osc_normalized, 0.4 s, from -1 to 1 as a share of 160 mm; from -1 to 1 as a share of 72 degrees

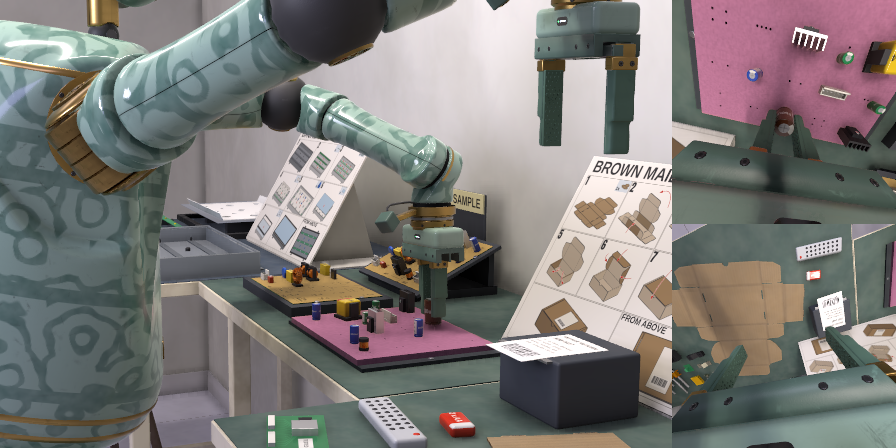R 510 -425 321, 0 0 -100, 0 100 0, 110. L 568 85 42, 0 -6 -100, -10 99 -6, 23. Base. Camera 26 -1262 374, 28 95 -14, 96 -28 0

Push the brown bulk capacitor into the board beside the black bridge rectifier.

[0.000, 0.000, 0.000, 0.000, 0.000, 0.000, -1.00, -0.001, 0.000, 0.010, 0.000, 0.000, 0.000, 1.00, -0.001, -0.001, -0.001]
